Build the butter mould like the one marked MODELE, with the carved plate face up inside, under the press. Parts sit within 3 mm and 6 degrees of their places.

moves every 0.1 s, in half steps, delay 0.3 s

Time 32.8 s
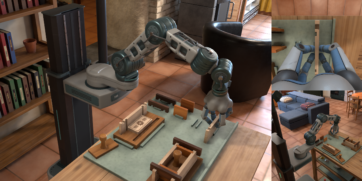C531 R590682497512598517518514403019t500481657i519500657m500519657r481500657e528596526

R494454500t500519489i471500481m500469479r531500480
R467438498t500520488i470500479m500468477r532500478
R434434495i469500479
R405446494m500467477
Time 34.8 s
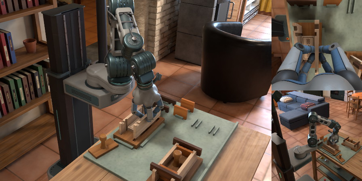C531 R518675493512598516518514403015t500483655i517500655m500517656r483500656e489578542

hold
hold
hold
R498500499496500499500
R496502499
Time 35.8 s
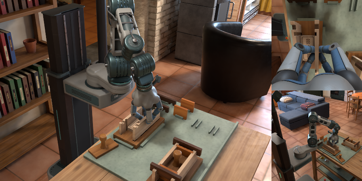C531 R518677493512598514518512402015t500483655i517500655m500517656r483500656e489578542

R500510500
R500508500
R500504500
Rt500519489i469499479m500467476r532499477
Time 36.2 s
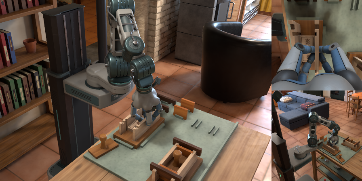C531 R518679493512598514518512402015t500483655i517500655m500517656r483500656e489578541

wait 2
Rt500510495i483499491m500482490r517499490
R500498500t500500499i501500500m500500501r500500501
Rt500498500i502500500m500502500r498500500
Rt500496500i504500500m500504500r496500500
R500498500t500494500i506500500m500507499r493500499
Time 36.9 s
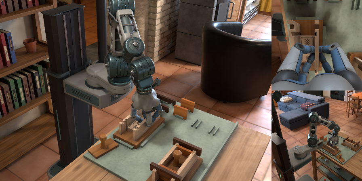C531 R518680493512598514518512402016t500483655i518500656m500518656r482500656e489578541

R500494500t500492501i508500501m500508500r492500500
R500476500t500494502m500507500r493500501
R501458503i503500501m500504501r496500501
R506442506498496499500m500501501r499500501
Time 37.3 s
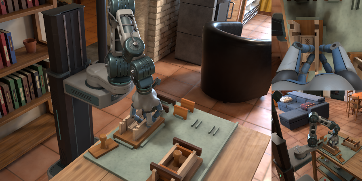C531 R518680493512598514518512402027t500477655i523500656m500523657r477500656e489578541

R517438512498490499500
R532452523498476499500
R548472535496462499500
R555490539494450500500
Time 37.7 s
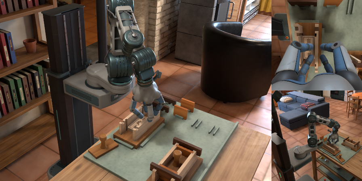C531 R519670494512598513520511403037t500472657i528500657m500528657r472500657e488578545

R556496542494444500500
R556502542494442500500
R556504542494442500500
R556506542492440497500
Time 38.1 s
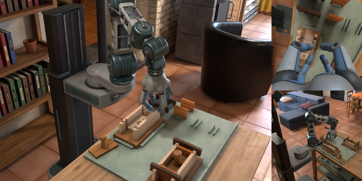C531 R528665501508599513547508412037t500472657i528500657m500528658r472500657e489578551

R556508542492440497500
R554510541492442499500
R554512541492442499500
R551514538492442497500
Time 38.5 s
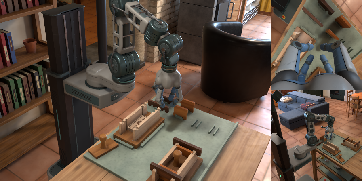C531 R540666509504599510579503439037t500472657i528500657m500528658r472500657e491578553

R546518534494442498500
R539520530494444500500
R532522525492446499500
R522524518494456498500
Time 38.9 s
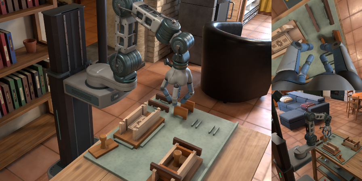C531 R550669517501600505597500477037t500472657i528500657m500528658r472500657e495578554

R513524511496468499500
R507524504498484499500
R503520503498494499500
R500512500
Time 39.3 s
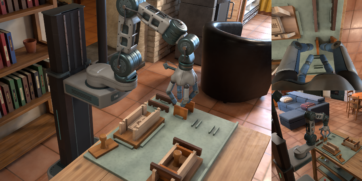C531 R556674522500600501599500512037t500472657i528500657m500528658r472500657e499578553

hold
hold
hold
R498506499
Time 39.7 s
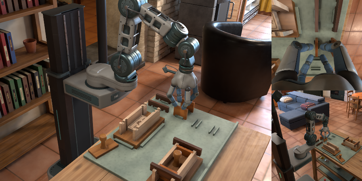C531 R557677522500600500598500518037t500472657i528500657m500528658r472500657e501578553

R498512499
R500518500
R500520500
R500518500
R500514500
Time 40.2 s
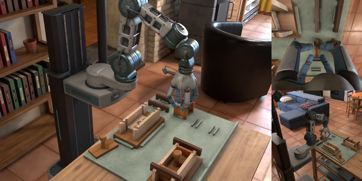C531 R557679522500600500598500517037t500472657i528500657m500528658r472500657e501578552

R500508500
hold
hold
Rt500506500i495500500m500493500r506500500
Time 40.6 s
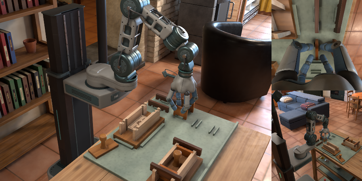C531 R557682522500600500599500517037t500472657i528500657m500528658r472500657e503578551

Rt500504499i497500499m500496499r504500499
Rt500510496i485500494m500484493r516500493
Rt500505500i496500500m500495500r505500500
Rt500502501r502500501
Rt500499500i501500500m500499500r500500501
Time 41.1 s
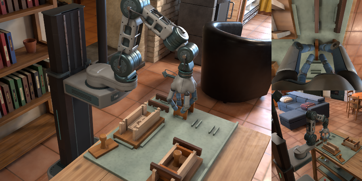C531 R557682522500600500599500517028t500476657i524500657m500524657r476500657e503579551

Rt500508495i485500492m500484491r516500491
Rt500517489i472500482m500472481r528500481
R498498499t500519489i471500481m500470479r530500479
R498480499i474500483
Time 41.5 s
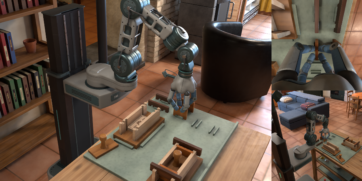C531 R557682522500600500599500517020t500480656i520500656m500519657r481500656e503578551

R497456497r528500481
R483432488
R465418478
R443424462
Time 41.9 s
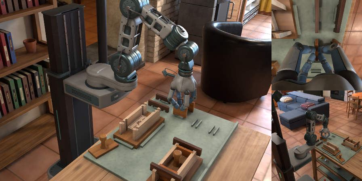C531 R557680522500600500599500517013t500483654i515500653m500516654r484500654e502578552

R426438450
R413456444502500501500
R407468442
R406478440
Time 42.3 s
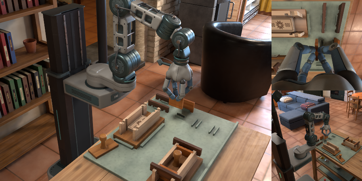C531 R548664516501600500599500517013t500483654i515500653m500516654r484500654e492578554

R404482439
R404486439
R406488440500502500500
R412494441
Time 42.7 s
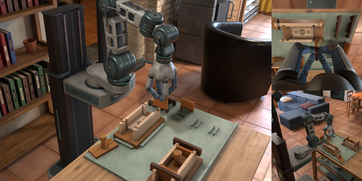C531 R529658504501600500598499517013t500483654i515500653m500516654r484500654e481578555

R417500445
R434514457
R453526470
R476530484
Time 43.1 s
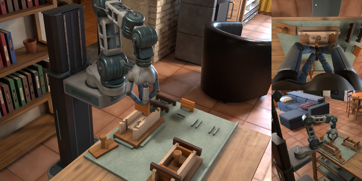C531 R510656492501600501599499517013t500483654i515500653m500516654r484500654e474579553

R491524495
R500514500
R502506501500500500500
hold
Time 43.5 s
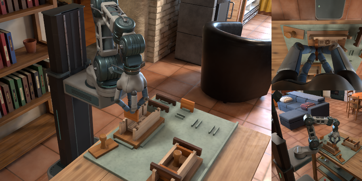C531 R501661486501600501599499517013t500483654i515500653m500516654r484500654e472578550

Rt500516491m499472481
Rm499472481
Rm499472481
Rm499472481
Rm499472480
Rm499472480
R503498499501500503500m498472480
R506498496503500509500m498472481
R511500493504500514500m498472481
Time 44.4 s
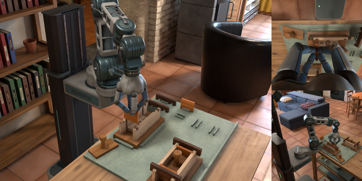C531 R501662486501600501599499517013t500483654i515500653m500516654r484500654e472578549

R513502494504502512500m498472481
R509502497503502509500m498472481r528500480
R505504497500500506500m498472481
R503508499499500504500m498472480
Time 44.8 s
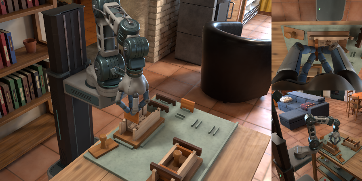C531 R502662485496600503599504517013t500483654i515500653m500516654r484500654e474578546

R503510499m498472481
R503508499m498472481
R503508499m498472481
R500510500499500497500m498472481
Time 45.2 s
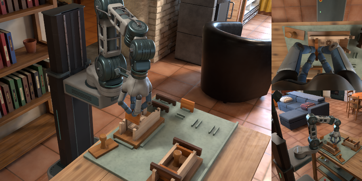C531 R504663485491599504598509516013t500483654i515500653m500516654r484500654e477578543

R497512501497500495500m498472481
R495510503496500492500m498472481
R494508504496500492500m498472481
R494508504494500494500m498472481
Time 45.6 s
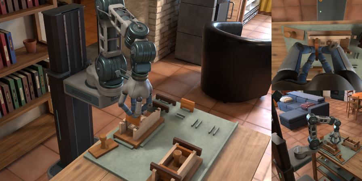C531 R504665485491599504598509516013t500483654i515500653m500515654r484500654e477578543

R497510503496500494500m498472481
R497510503496500494500m498472481
R497512501m498472481
R497512501499500497500m498472481
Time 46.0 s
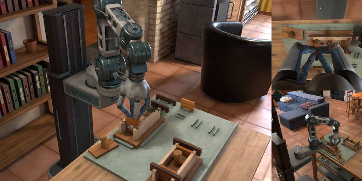C531 R503667485495600501599504516013t500483654i515500653m500515654r484500654e475578546

R500512500m497472481
R500512500m497472481
R500510500m497472481
R500510500m497472481
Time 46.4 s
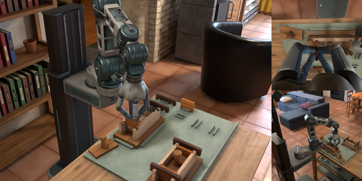C531 R503670486499600498599502515013t500483654i515500653m500515654r484500654e474578547

R500512500m497472481
R500512500m497472480
R500512500m497472480
R500510500m497472480
